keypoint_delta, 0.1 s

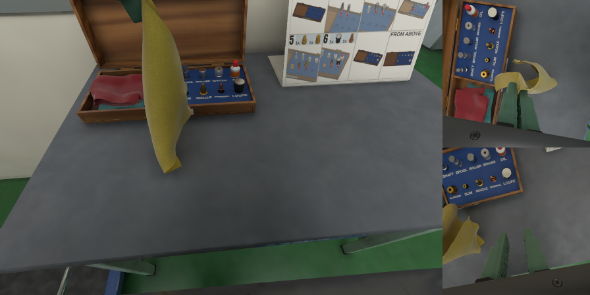R 66 61 300, -1 98 21, 100 -1 7, 22. L -108 83 286, 23 95 22, 6 21 -98, 2. Base. Head -4 53. Camera 354, 0 80 60, 100 0 0

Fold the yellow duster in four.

R500500500 L500500500500499504500501496
